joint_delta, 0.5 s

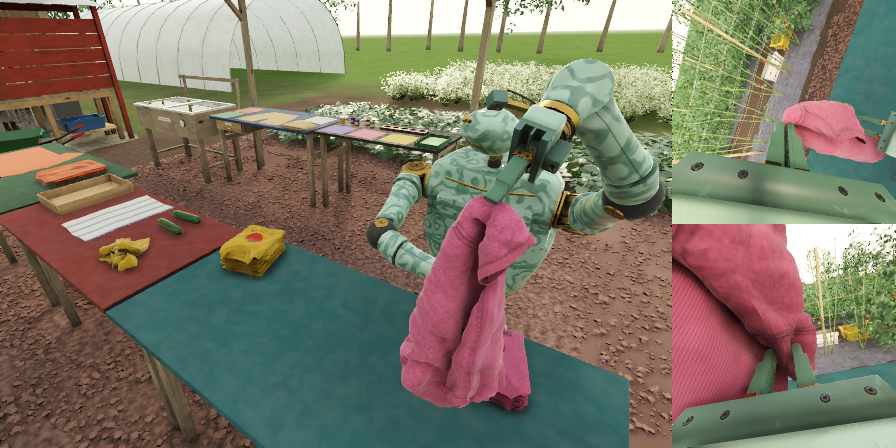R joints 89 -2 -91 78 18 -96 122, 675 79 253, 100 1 0, 1 -100 1, 23. L joints 132 16 -65 52 107 -102 -22, 671 126 579, 76 -24 -61, -64 -10 -76, 2. Torso joints 261. Base. Camera 1168 218 786, -70 -53 -48, -59 81 -2

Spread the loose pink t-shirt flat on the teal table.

R499490501489496501501486 L500500500501499501500498 B500500500
